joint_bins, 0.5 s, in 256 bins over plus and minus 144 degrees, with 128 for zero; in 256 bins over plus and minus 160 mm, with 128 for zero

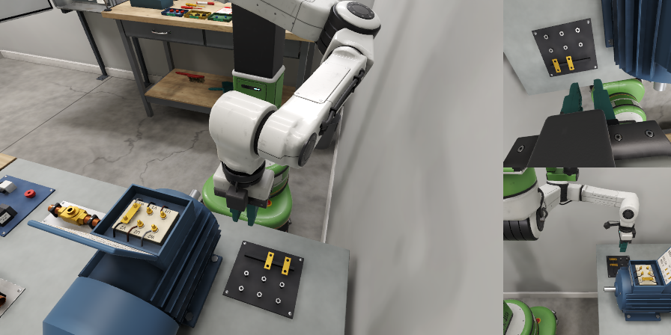R joints -94 74 97 103 -73 -87 -15, 658 272 224, 0 -1 -100, 10 -100 1, 21. Torso joints 561. Base. Camera 927 402 664, -64 -28 -71, -40 92 0

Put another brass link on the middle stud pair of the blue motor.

125 120 135 115 135 138 139 57 128 128 128 128
